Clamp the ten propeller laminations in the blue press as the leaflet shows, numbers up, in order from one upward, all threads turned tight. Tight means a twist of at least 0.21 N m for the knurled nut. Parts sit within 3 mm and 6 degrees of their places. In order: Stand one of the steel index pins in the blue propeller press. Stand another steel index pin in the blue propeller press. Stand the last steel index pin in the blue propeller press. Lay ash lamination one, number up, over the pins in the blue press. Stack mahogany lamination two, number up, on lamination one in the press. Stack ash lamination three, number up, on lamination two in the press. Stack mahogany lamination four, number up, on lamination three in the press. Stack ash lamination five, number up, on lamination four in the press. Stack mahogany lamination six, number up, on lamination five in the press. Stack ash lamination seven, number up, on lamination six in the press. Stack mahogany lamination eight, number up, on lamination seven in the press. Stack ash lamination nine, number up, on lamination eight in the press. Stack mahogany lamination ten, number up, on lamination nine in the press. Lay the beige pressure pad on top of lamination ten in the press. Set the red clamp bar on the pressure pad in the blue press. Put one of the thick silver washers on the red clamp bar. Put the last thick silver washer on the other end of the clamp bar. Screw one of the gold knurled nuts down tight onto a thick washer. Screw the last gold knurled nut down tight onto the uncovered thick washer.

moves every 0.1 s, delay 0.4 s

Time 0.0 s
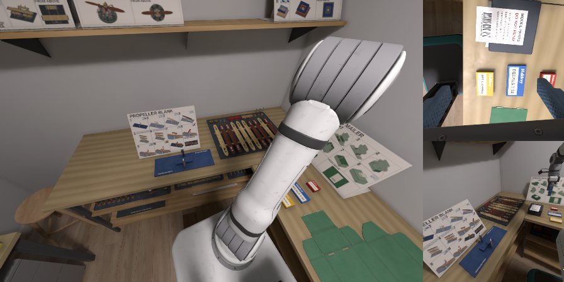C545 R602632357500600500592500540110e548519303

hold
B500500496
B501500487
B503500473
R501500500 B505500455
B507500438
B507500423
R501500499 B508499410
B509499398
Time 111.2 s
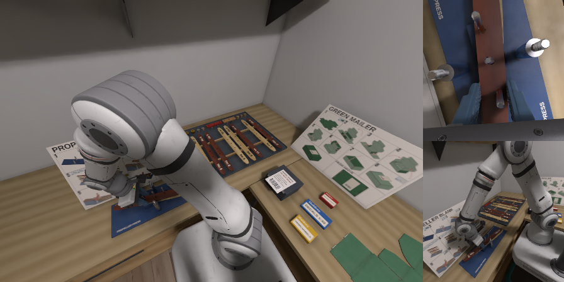C545 R434655317527596508527500404033e476527294

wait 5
R500499500
R500499500500500500510
R500499500500500500507
hold
hold
R500498500
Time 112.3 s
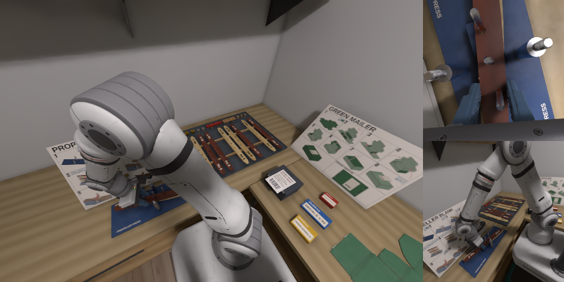C545 R434655317527596508527501404033e476528294

R500490500
R500479500
R500463500
R501453501500499500500
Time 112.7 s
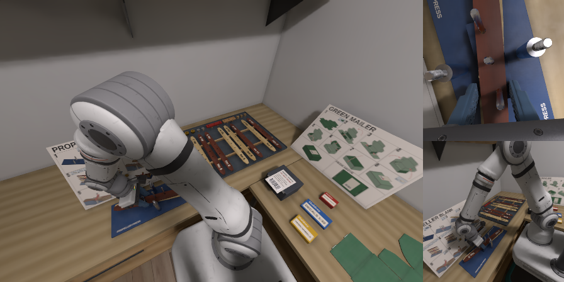C545 R434655317527596508527501404040e476528294

R506456505499495500500
R512467511499490500500
R520483520499484501500
R527494527499478502500
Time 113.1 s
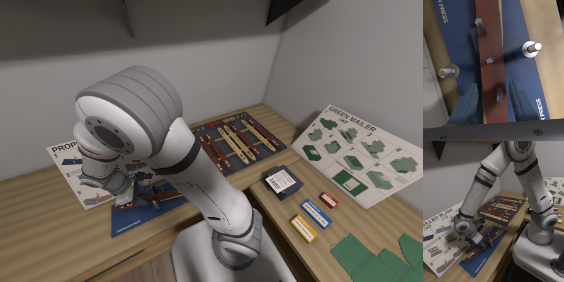C545 R434644317526596508527501404040e485523291

R532502532499474502500
R533505533499472502500
R534506533499472502500
R534505533498472501500
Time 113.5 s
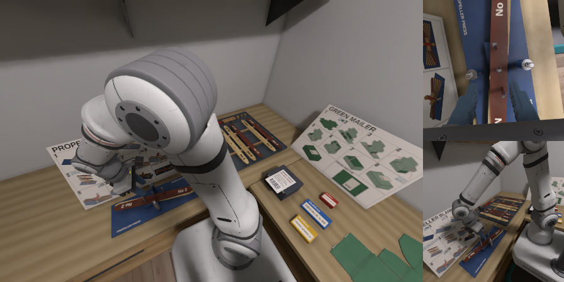C545 R440633322524597511543500410040e496519290

R534504533498472501500
R533504533498472501500
R534504533499472501500
R534505532498472501500
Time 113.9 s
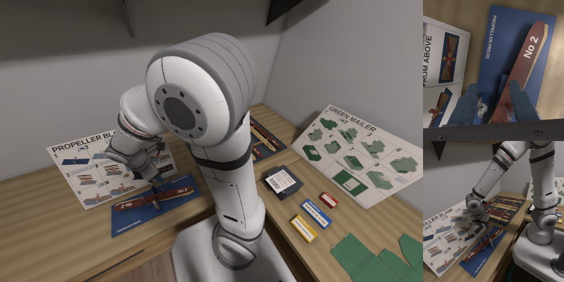C545 R453635335515597517574500432040e506516291

R534507532498472500500
R533507532498472500500
R533507532498472500500
R534505532498471500500
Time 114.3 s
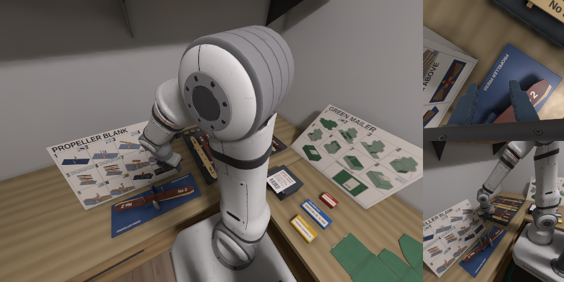C545 R468637350505598518595500470040e513515292

R534505532498471499500
R533507531498472499500
R528514527498476499500
R523520521498481499500
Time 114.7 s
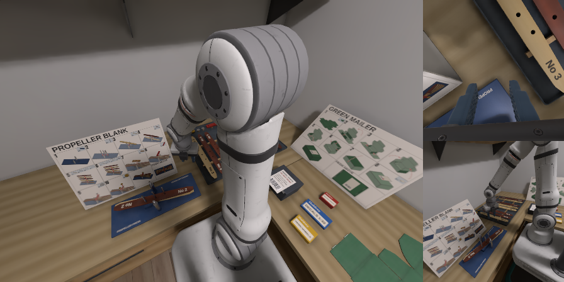C545 R480639361499599516600501503040e515516296

R514523512499488499500
R506522505
R501514501
R500506500
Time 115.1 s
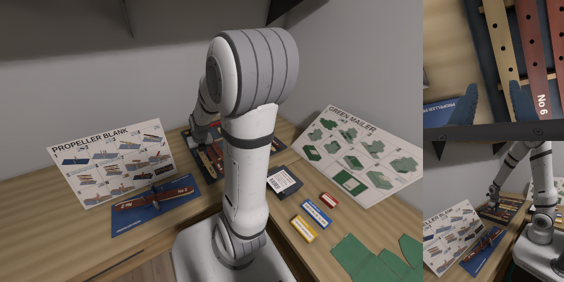C545 R493643373495599512593501538040e516518307

hold
hold
hold
R500504500
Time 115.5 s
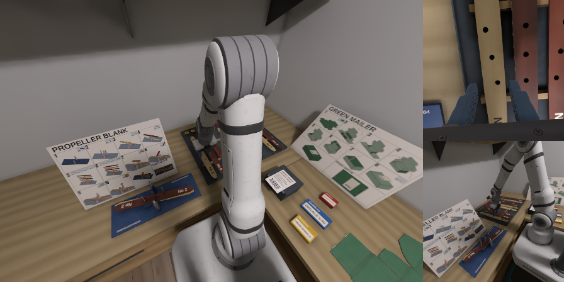C545 R495651375494599511590500544040e515520313

R500509500
R500514500
R500514501
R500513500
R500510500
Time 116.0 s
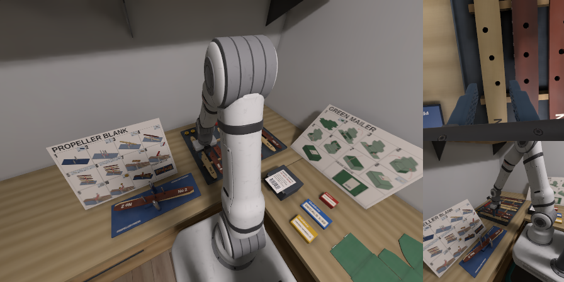C545 R495652375495599511590500544040e514521314

R500507500
hold
R500502500
hold
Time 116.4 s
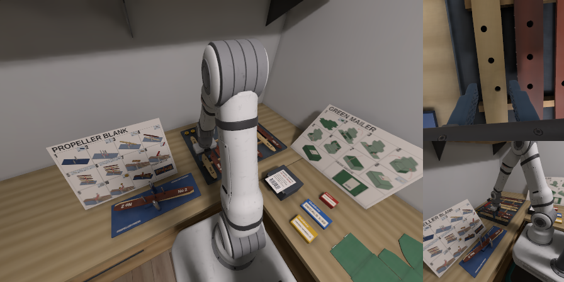C545 R495657375495599511590500544040e513522318

R500500500500500500460
hold
hold
hold
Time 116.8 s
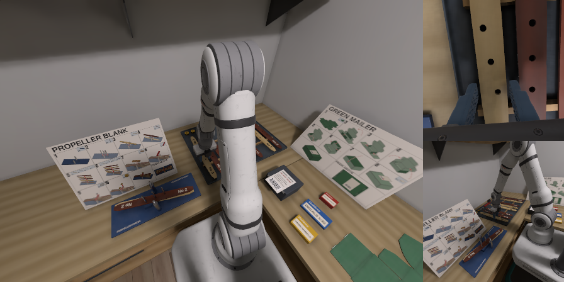C545 R495659375495599511590500544040e513523320

hold
hold
hold
hold
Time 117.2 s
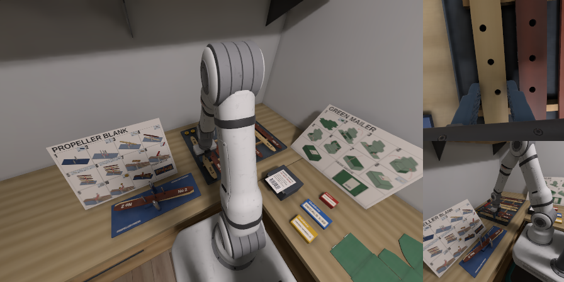C545 R495659375495599511590500544033e513523319

R500491500
R499481499
R493470494500505500500
R486467487500511500500
R477471479500518500500
R472478472500522500500
R468484469500525500500
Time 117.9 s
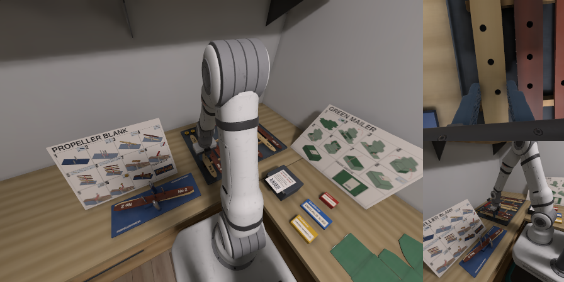C545 R494652374495599511591500542033e514520314

R466486467500527500500
R465486467500528500500
R466485467500528500500
R466485468500527501500
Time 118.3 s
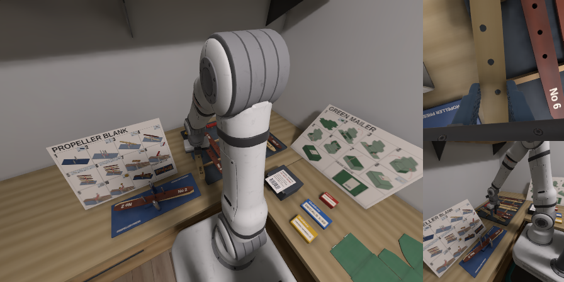C545 R484642365499599512599500515033e514517301

R466486467500527501500
R466488467500528501500
R466491467500528500500
R466493467500528500500
